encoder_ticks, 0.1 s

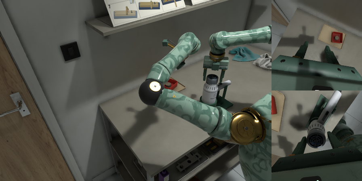R joints 141 -13 -110 66 164 -100 130, 482 113 224, 1 -1 -100, -50 -87 0, 69. L joints 149 60 -107 115 -137 119 -141, 532 349 295, 49 30 -82, 52 -86 0, 56. Torso joints 203. Base. Camera -270 629 802, 80 -11 -59, -20 -98 -8
3653,1905,796,2801,3914,913,3524,69,3739,2736,834,3358,490,3400,449,56,203,0,0,2048

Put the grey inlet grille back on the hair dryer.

3654,1900,794,2797,3916,906,3523,69,3738,2736,834,3357,490,3400,449,56,204,0,0,2048
